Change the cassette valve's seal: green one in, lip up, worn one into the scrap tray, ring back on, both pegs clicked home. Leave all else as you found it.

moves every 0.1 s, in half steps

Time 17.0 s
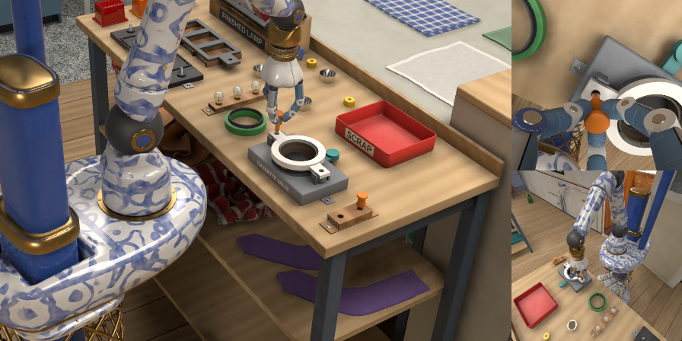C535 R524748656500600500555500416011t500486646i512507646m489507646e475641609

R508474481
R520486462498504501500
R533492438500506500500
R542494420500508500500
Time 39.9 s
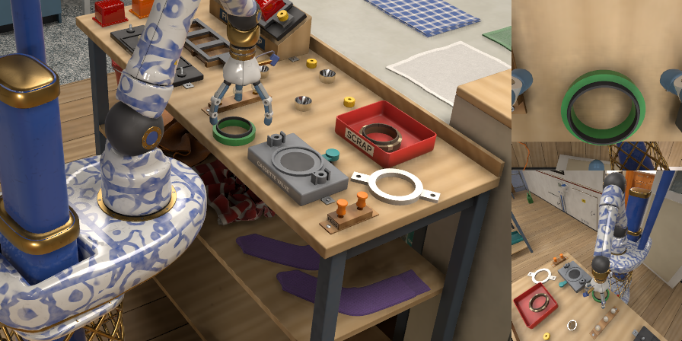C535 R502762681500600500506500400127t500428647i562536647m438536646e477646624

R482518475
R493514490
hold
hold
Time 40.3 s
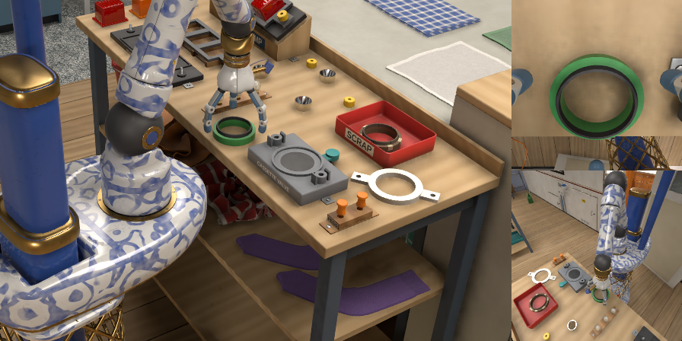C535 R499764677500600500506500400127t500428647i562536647m438536646e476646623

hold
R500510500t500507500i496497500m506497500
R500520500t500512500i491495500m510494500
R500524500t500512500i490494500m511494500
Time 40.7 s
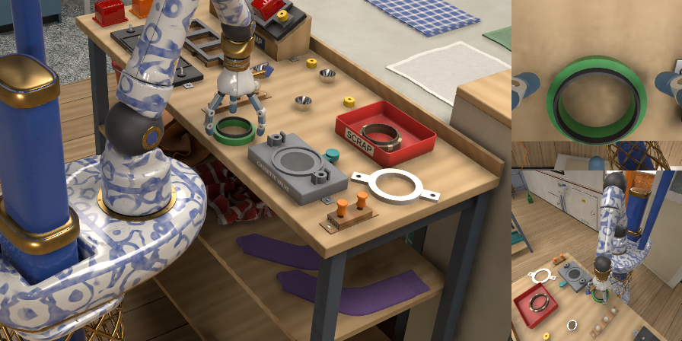C535 R499767677500600500506500400112t500437647i556532647m445532646e477646625

R500522500i490494500m511494500e517508508
Rt500504500i492495500m505497500e512506503
R500504500t500504500i496498500m505497500
Rt500503500i501500500m501500500
